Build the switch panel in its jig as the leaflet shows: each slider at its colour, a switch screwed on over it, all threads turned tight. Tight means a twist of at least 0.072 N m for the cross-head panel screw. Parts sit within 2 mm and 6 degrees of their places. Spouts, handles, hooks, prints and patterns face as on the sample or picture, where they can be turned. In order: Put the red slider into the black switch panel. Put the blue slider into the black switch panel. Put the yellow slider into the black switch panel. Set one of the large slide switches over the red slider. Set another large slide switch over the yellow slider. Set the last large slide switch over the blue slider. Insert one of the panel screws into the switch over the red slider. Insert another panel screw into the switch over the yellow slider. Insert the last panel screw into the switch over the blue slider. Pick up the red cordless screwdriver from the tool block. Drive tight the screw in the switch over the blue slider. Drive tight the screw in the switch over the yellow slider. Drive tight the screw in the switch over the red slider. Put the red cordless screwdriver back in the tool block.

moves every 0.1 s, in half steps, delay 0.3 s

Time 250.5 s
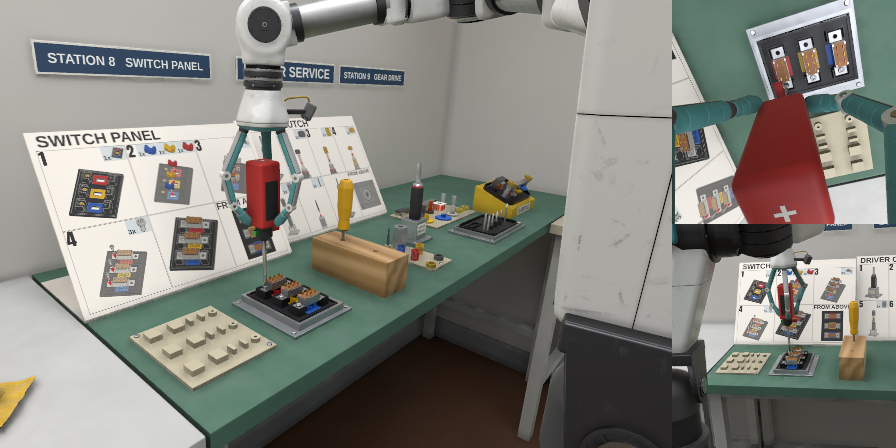C517 R473560429499600501505501400042t500471699i524513698m477513699e556466455

R503514497
R503514497
hold
R503514497500502500500
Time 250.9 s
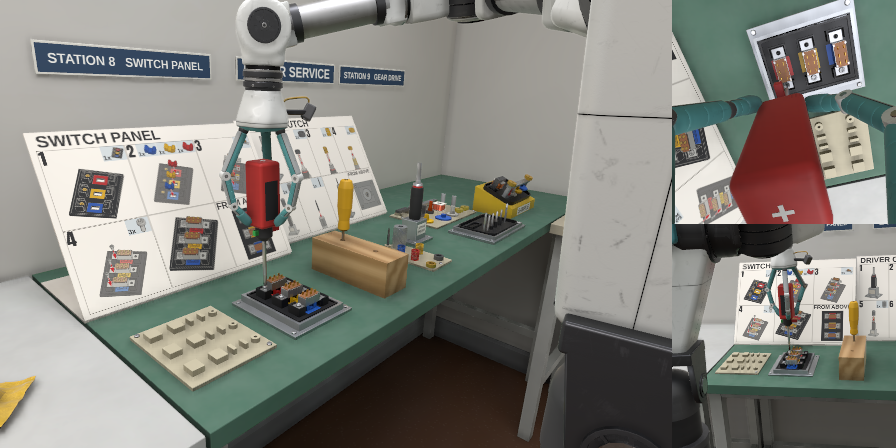C517 R473560430499600501505501400042t500471699i524512698m477513699e556466455

hold
R504510499
R504508499
hold
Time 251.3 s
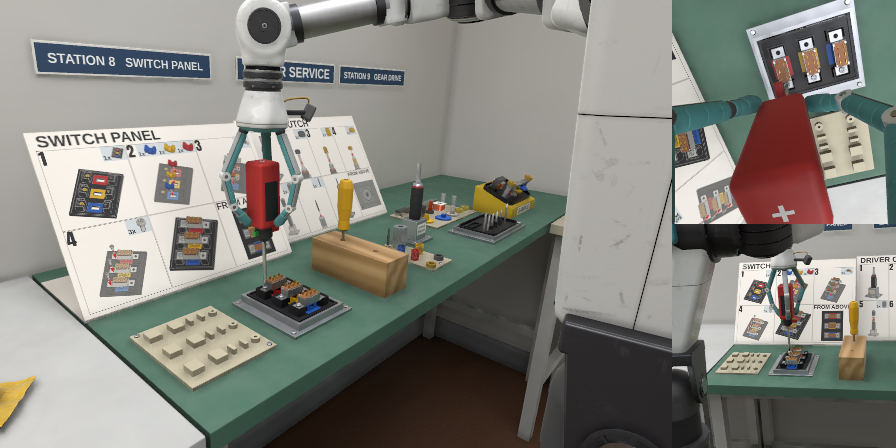C517 R473561429499600501504501400042t500471699i524512698m477513699e556466455

hold
Ri474482490m526482490
R501508497499502498500
hold
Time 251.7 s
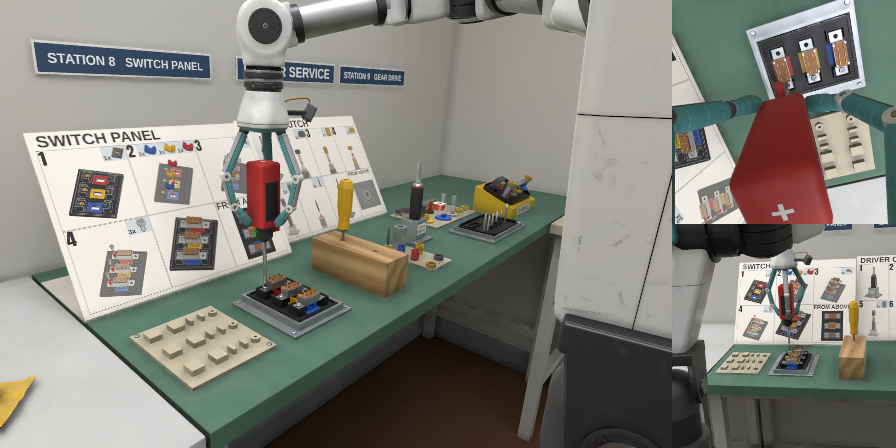C517 R473561430499600501504501400042t500471699i524512698m477513699e556466455

hold
R503506497
hold
hold
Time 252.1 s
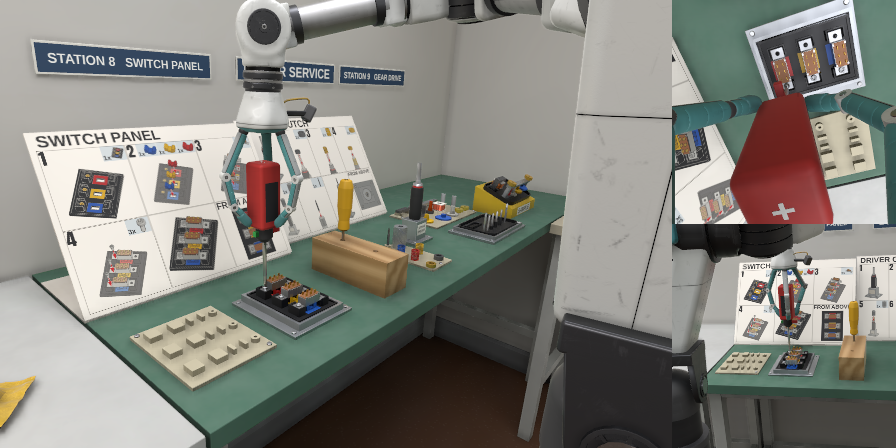C517 R473561430500600501503501400042t500471699i524512698m477513699e556466455

hold
hold
R501506497500502500500
hold
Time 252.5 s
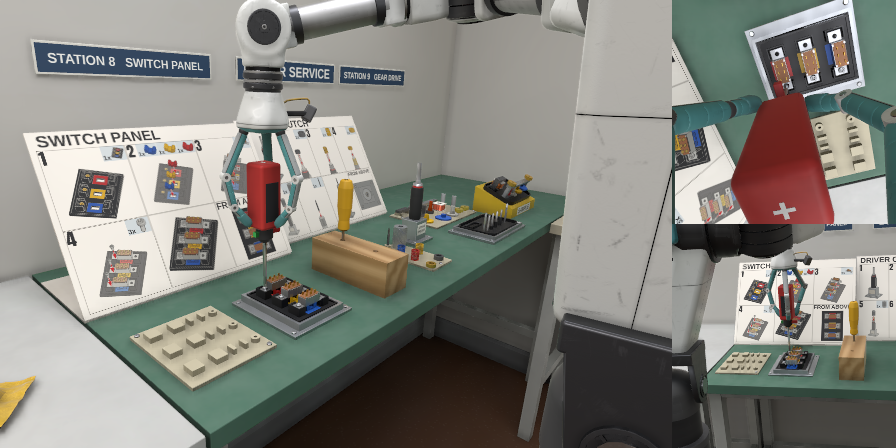C517 R473561430500600501503501400042t500471699i524512698m477513699e556466455

hold
hold
hold
hold
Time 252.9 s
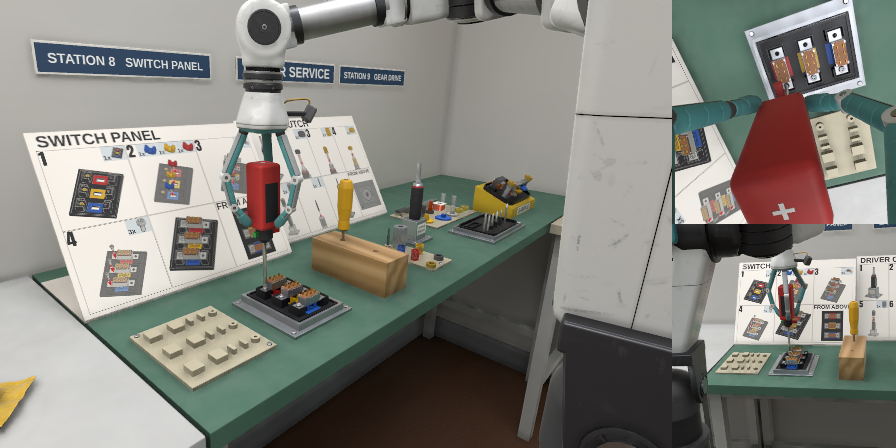C517 R473561430499600501502501400042t500471699i524512698m477513699e556466455

hold
hold
hold
R503504497500502500500
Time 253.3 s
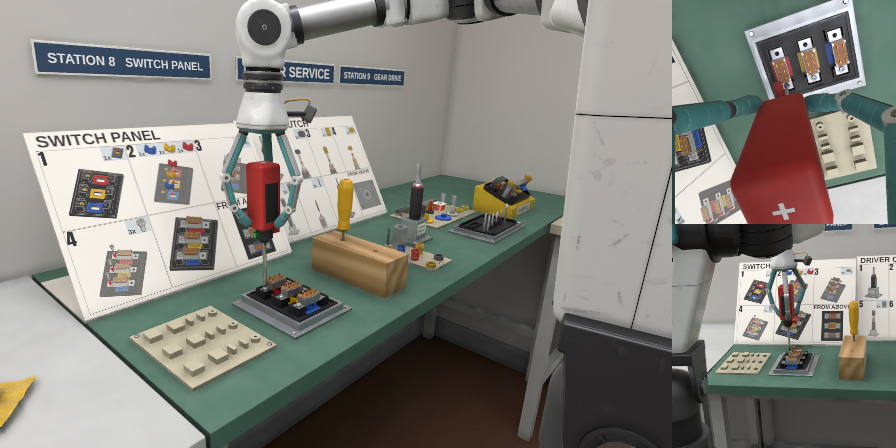C517 R473561430499600501502501400042t500471699i524512698m477513699e556466455

hold
Ri474483490m525481490
hold
hold
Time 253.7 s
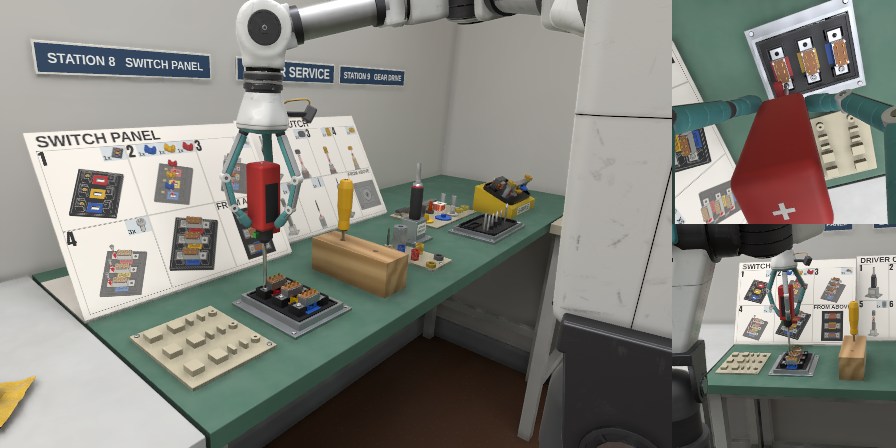C517 R473561430499600501502501400042t500471699i524512698m477513699e556466455

hold
hold
hold
R501504497500502500500
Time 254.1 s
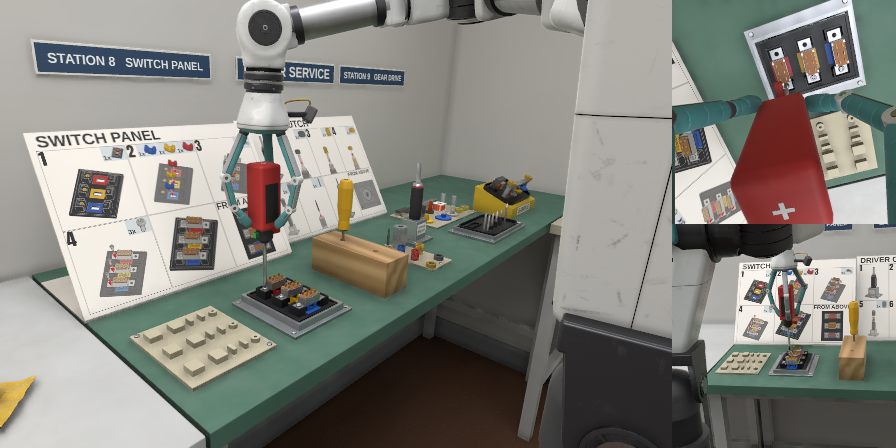C517 R474561430499600501502501400042t500471699i524512698m477513699e556466455

hold
hold
hold
hold
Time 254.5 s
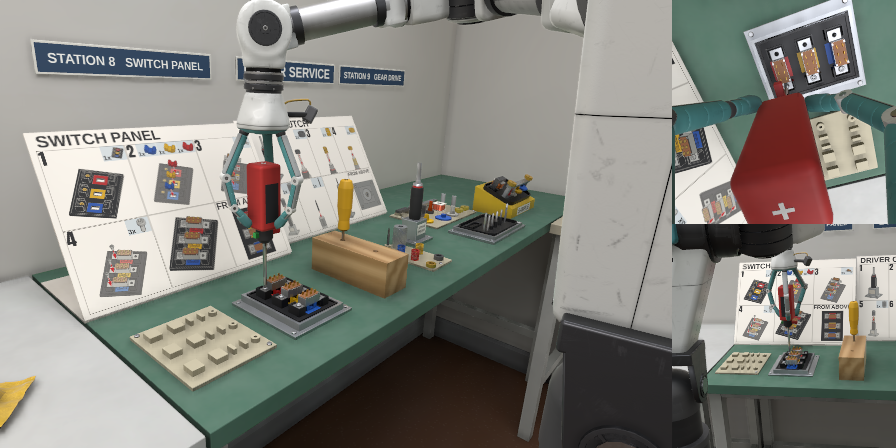C517 R473561430499600501501501400042t500471699i524512698m477513699e556466455

hold
R501496497
Ri472485490m523480490
Ri470487490m521478490
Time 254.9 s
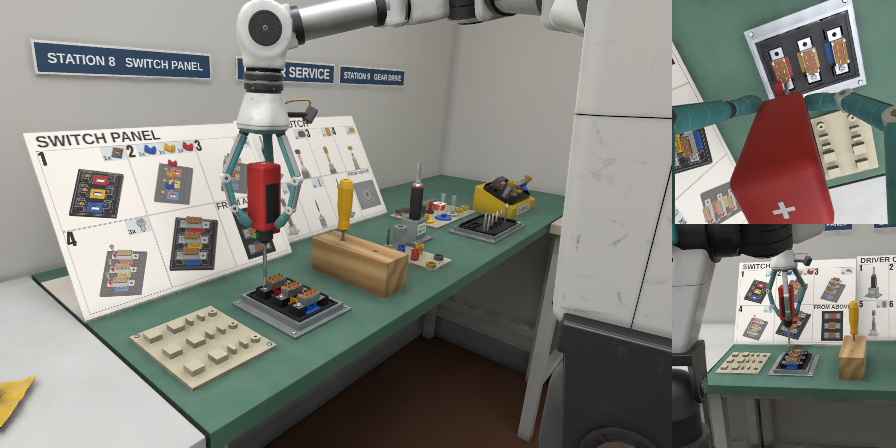C517 R473561430499600501501501400042t500471699i525511698m478513699e556466455

hold
Ri468489490m519476491
hold
R499496498500492500500
